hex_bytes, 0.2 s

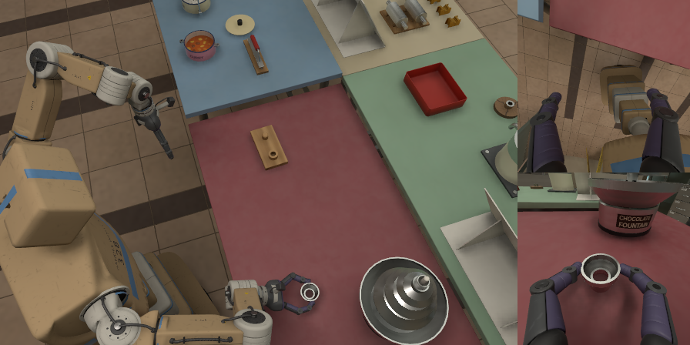R 112 1353 329, 93 35 12, 13 0 -99, 51, tips 0 -38 146, 0 29 146. L -342 1080 737, 2 100 1, 58 0 -82, 126, tips 0 75 146, 0 -74 147. Base. Camera 2153, -3 87 49, 100 3 0

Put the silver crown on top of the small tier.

8598027E0800800800B808008287EE8007EB7FE800800800800800800000800800800800800800800800800
